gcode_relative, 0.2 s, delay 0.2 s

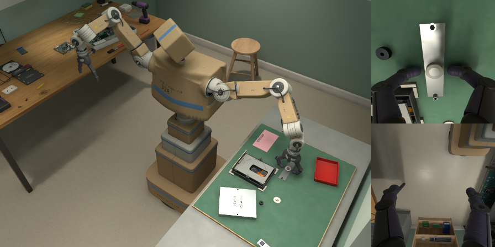R 309 -468 268, 0 0 -100, 0 100 0, 126, tips 0 -74 146, 0 74 147. L 78 711 13, 0 0 -100, 2 100 0, 45, tips 0 32 130, 0 -29 131. Base. Camera 1207 914 1386, -57 -43 -70, -59 81 -2

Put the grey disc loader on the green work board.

T1 G91 G1 X0.1 Y0.3 Z0.1
T2 G91 G1 X0.1 Y0.6 Z19.1 A0.0 B0.0 C0.0 S46.3
